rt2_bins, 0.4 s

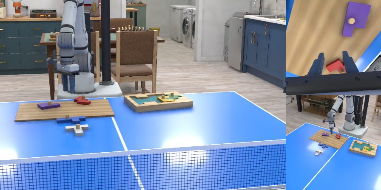R 430 -61 111, -1 1 -100, -82 -58 0, 42. Camera 2318 -30 581, -95 16 -26, 16 99 0

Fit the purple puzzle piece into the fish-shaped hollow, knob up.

0 127 73 120 129 127 92 157
